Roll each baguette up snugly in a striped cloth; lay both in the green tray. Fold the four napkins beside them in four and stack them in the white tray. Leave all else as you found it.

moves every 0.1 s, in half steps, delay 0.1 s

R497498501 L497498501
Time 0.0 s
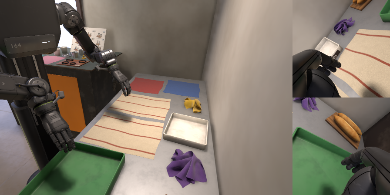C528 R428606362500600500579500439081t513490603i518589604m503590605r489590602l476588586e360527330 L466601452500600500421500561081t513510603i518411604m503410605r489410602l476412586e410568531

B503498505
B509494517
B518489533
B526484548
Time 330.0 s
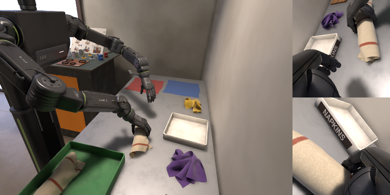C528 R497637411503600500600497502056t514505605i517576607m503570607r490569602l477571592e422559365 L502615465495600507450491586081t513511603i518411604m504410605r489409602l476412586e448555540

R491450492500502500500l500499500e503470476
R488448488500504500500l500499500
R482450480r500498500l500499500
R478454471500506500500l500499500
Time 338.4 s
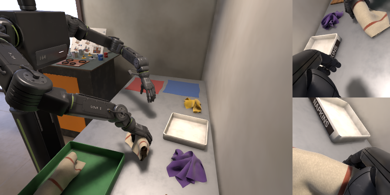C528 R497635392503600500598497518046t514511604i517575607m503563606r490566602l477570591e418552354 L502615465495600508450491586081t513511603i518411604m504410605r489409602l476412586e448556540

R491518504t499499500i501507498m501499499r500497500l500498500
R494512503i501504498r500495500
R495508501i500500499m500501500r500495500
R497504501r500495500
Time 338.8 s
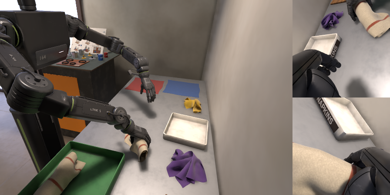C528 R496638392503600500598497518048t513509604i518578605m504561605r490562602l476569591e418554355 L502615465495600508450491586081t513511603i518411604m504410605r489409602l476412586e448556540

Rt500501500i500495500r500495500
Ri500495500r500495500
Ri500495500r500495500
Ri500495500r500495500
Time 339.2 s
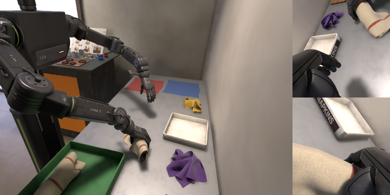C528 R496638392503600500598497518046t513508604i518572605m503562605r490556602l477569591e418555355 L502615465495600508450491586081t513511603i518411604m504410605r489409602l476412586e448556540

Rt500497500i500503500m500512500r500519500l500508500
Rt500490500i500510500m500518500r500525500l501513498
Rt500484499i500515500m500521500r500529499l501515494
Rt500481497i500512500m500518500l501514492
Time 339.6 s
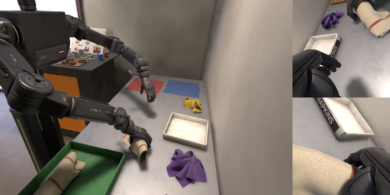C528 R496638392503600500598497518064t512500604i518577606m503576606r490575603l477581589e417555355 L502615465495600508450491586081t513511603i518411604m504410605r489409602l476412586e448556540

Rt501485496i500508499r500510499l500511493
Rt501492496i500504498r500505500l500508494
Rt501500499l499502498
Rt500505502l499497502
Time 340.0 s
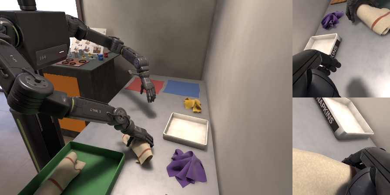C528 R496638392503600500598497517081t513483600i518587605m503590606r490589602l478592583e417555355 L502615465495600508450491586081t513511603i518411604m504410605r489409602l476412586e448556540

Rt500506503l499497502
Rl499498501
Rl499500500
hold
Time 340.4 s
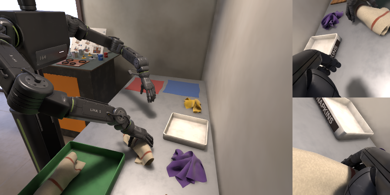C528 R496638392503600500598497517081t513489603i517586605m503590606r490590602l477586587e417555355 L502615465495600508450491586081t513511603i518411604m504410605r489409602l476412586e448556540

Rl499502499
hold
hold
hold
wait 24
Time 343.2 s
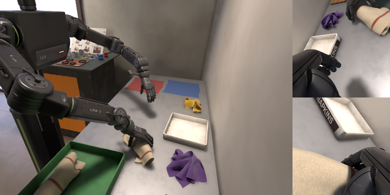C528 R496638392503600500598497517081t513489603i518587605m503590606r490590602l476588586e417555355 L502615465495600508450491586081t513511603i518411604m504410605r489409602l476412586e448556540

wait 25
R497496501
R497490501500498500500
R496482502
R495476504
R494466506500496500500
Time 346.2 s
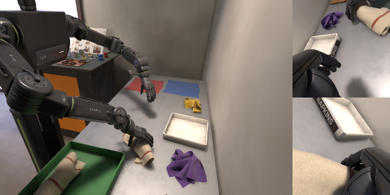C528 R496637392503600500598497518081t513489603i518588605m503590606r490590602l476588586e417554354 L502615465495600508450491586081t513511603i518411604m504410605r489409602l476412586e448556540

R494460506
R492454509500496500500
R491454516500494500500e503472488
R490454522500494500500e506468490
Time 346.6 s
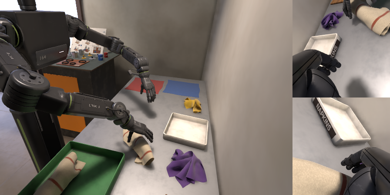C528 R496631393503600500598497520081t513489603i518588605m503590606r490590602l476588586e417551352 L502615465495600508450491586081t513511603i518411604m504410605r489409602l476412586e448556540

R488456525500494500500
R486458527500494500500
R487462530500494500500
R488470528
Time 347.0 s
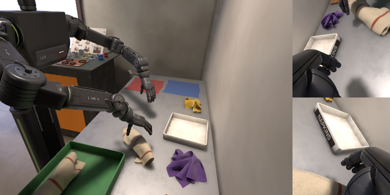C528 R494624397503600500597497523081t513489603i518588605m503590606r490590602l476588586e417546350 L502615465495600508450491586081t513511603i518411604m504410605r489409602l476412586e448556540

R490476524500496500500
R492482518
R493486512
R494490506502498501500
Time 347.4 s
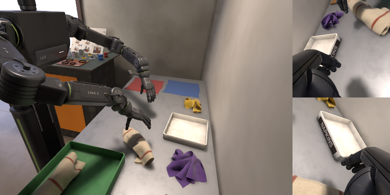C528 R493620402503600500597497525081t513489603i518588605m503590606r490590602l476588586e418544349 L502615465495600508450491586081t513511603i518411604m504410605r489409602l476412586e448556540

hold
R497498501
hold
hold
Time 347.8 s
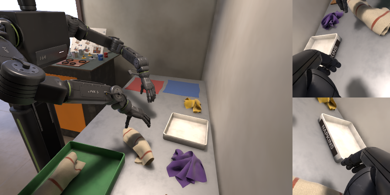C528 R493619402503600501597497526081t513489603i518588605m503590606r490590602l476588586e418544349 L502615465495600508450491586081t513511603i518411604m504410605r489409602l476412586e448556540

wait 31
L494498499501502498500
L489500498501504498500
L482500499500510500500
L475502499498516499500
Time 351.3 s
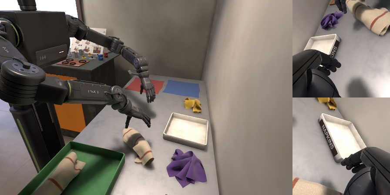C528 R493619402503600501596497526081t513489603i518588605m503590606r490590602l476588586e418544349 L501615465496600508452491587081t513511603i518411604m504410605r489409602l476412586e448556540

L468502500498522499500
L459504499498526499500
L452506499498530499500
L447506499498532499500
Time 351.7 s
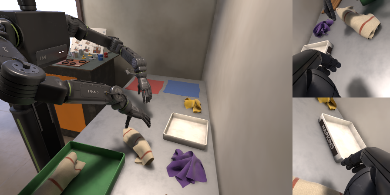C528 R493619402503600501596497526081t513489603i518588605m503590606r490590602l476588586e418544349 L496616465497600507463492593081t513511603i518411604m504410605r489409602l476412586e446556542

L447506499496534500500
L452504499497532501500e494494510
L459504499497528501500
L466502499498522499500
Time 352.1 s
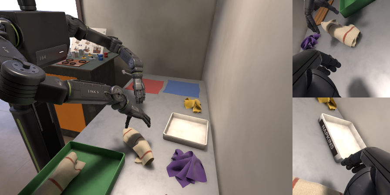C528 R493619402503600501596497526081t513489603i518588605m503590606r490590602l476588586e418544349 L488617465499600506481494598081t513511603i518411604m504410605r489409602l476412586e444555544

L473502498498516499500
L479502499500510500500
L488500500500506500500
hold
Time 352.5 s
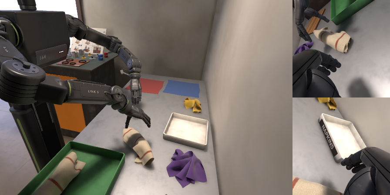C528 R493619402503600501596497526081t513489603i518588605m503590606r490590602l476588586e418544349 L484617464500600505490495599081t513511603i518411604m504410605r489409602l476412586e444555546

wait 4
L497498498
L496498495
hold
hold
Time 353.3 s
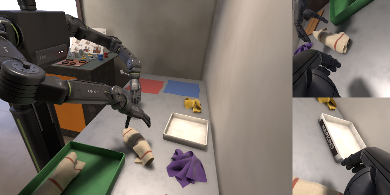C528 R493619402503600501596497526081t513489603i518588605m503590606r490590602l476588586e418544349 L483617464500600505491495599081t513511603i518411604m504410605r489409602l476412586e444555546

hold
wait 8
R498502496500498500500
R498504492500494500500
R499512486500488500500
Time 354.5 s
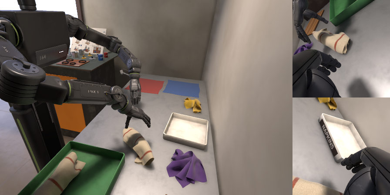C528 R493619402503600501596497527081t513489603i518588605m503590606r490590602l476588586e418544349 L483617464500600505491495599081t513511603i518411604m504410605r489409602l476412586e444555545

R502516478500482500500
R502524473500478500500
R502530469500476500500
R501536470501478498500
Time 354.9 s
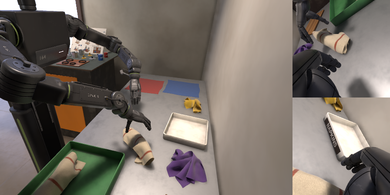C528 R493622399502600501593497537081t513489603i518588605m503590606r490590602l476588586e418543349 L483617464500600505491495599081t513511603i518411604m504410605r489409602l476412586e444555545

R501540475501482498500
R501542482499488497500e517500522
R501544487498492499500e518506525
R500542493
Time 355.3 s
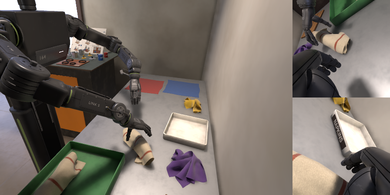C528 R494629395503600502589497546081t513489603i518588605m503590606r490590602l476588586e420542351 L483617464500600505491495599081t513511603i518411604m504410605r489409602l476412586e444555545

R498542496
R496536500
R496532500
R496522500e500522512
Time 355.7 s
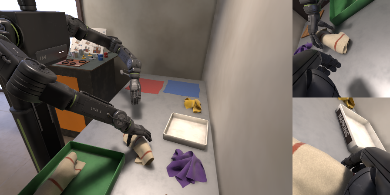C528 R494636394503600501588497547081t513489603i518588605m503590606r490590602l476588586e422545354 L483617464500600505491495599081t513511603i518411604m504410605r489409602l476412586e444555545

R497514501e496520507
Re495516504
hold
hold
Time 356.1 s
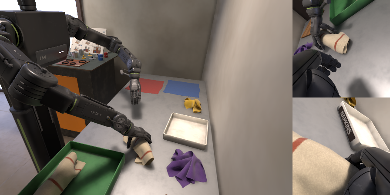C528 R494639394503600501588497547081t513489603i518588605m503590606r490590602l476588586e421548356 L483617464500600505491495599081t513511603i518411604m504410605r489409602l476412586e444555545

hold
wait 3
R495498501
R494498503
hold
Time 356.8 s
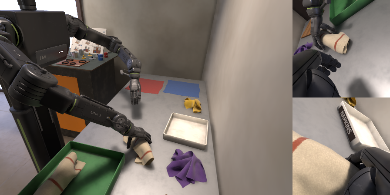C528 R494639394503600501588497547081t513489603i518588605m503590606r490590602l476588586e421549356 L483617464500600505491495599081t513511603i518411604m504410605r489409602l476412586e444555545

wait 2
R497498501
hold
Rt499509502i500497501m500496500r500497500l500498501
Rt499511502i500495501m500495500r500495500l500497502
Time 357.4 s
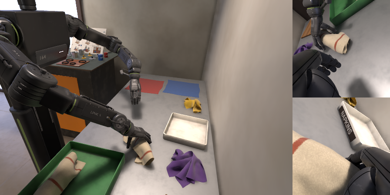C528 R494639394503600501588497547081t513489603i518588605m503590606r490590602l476588586e421549356 L483617464500600505491495599081t513511603i518411604m504410605r489409602l476412586e444555545

Ri500496500
Rt500505500i500498500m500496500r500496500
Rt500504500i500501499m500496500r500496500l500497502
Rt500503500i500503499m500496500r500496500l501496502
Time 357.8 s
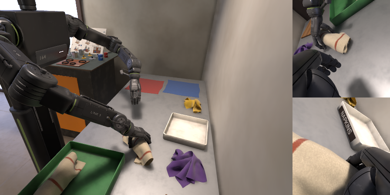C528 R494639394503600501588497547069t513500605i517580607m503584606r490584602l476585587e421549356 L483617464500600505491495599081t513511603i518411604m504410605r489409602l476412586e444555545

Rt500504500m500496500r500496500
Rt500504500m500496500r500496500l500497501
Rt500504500i500508498m500495500r500496500l500496502
Rt500504500m500495500r500496500
Rt500504500m500495500r500496500l500495502
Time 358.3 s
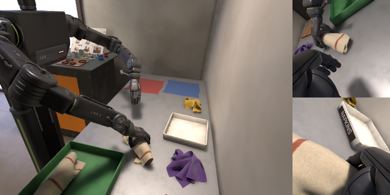C528 R494639394503600501588497547061t513506605i517581607m503578606r490578602l477579590e421549356 L483617464500600505491495599081t513511603i518411604m504410605r489409602l476412586e444555545

Rm500495500r500495500
Rt500503500m500495500r500495500l500495501
Rt500503500m500495500r500495500l500495500
Rt500503500m500495500r500495500
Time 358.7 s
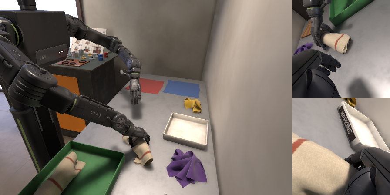C528 R494639394503600501588497547057t513509605i517587605m503571606r490572602l477574592e421549356 L483617464500600505491495599081t513511603i518411604m504410605r489409602l476412586e444555545

Rt500503500m500495500r500495500l500496500
Rt500503500m500495500r500495500l500495500
Rm500494500r500495500l500495500
Rt500499500r500495500l500496500
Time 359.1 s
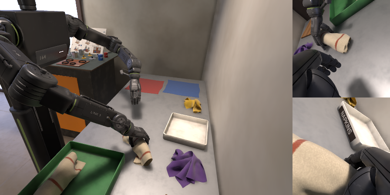C528 R494639394503600501588497547054t513511605i517587605m503567606r490567602l477568592e421549356 L483617464500600505491495599081t513511603i518411604m504410605r489409602l476412586e444555545

Rt500499500m500494499r500495500l500495500
Rt500499500m500493499r500494500l500495500
Rt500499500r500494500l500495500
Rm500494500r500494500l500495500
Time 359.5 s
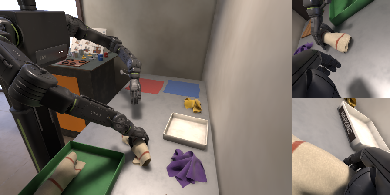C528 R494639394503600501588497547056t513506605i517587605m503562606r490562603l477563592e421549356 L483617464500600505491495599081t513511603i518411604m504410605r489409602l476412586e444555545

Rt500500499m500494500r500494499l500495500
Rt500501500m500494499r500493499l500495500
Rm500493499r500493499l500495500
Rm500493499l500494500
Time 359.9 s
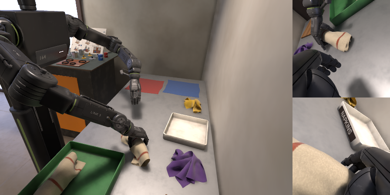C528 R494639394503600501588497547058t513501604i517587605m503557606r490556603l476558592e421549356 L483617464500600505491495599081t513511603i518411604m504410605r489409602l476412586e444555545

Rt499503500r500494499l501494500
Rm500497499r500501500l500501500
Rt499514501i500495502m501495498r500510499l501511499
Rt500524499i500489502m501492496l501510499
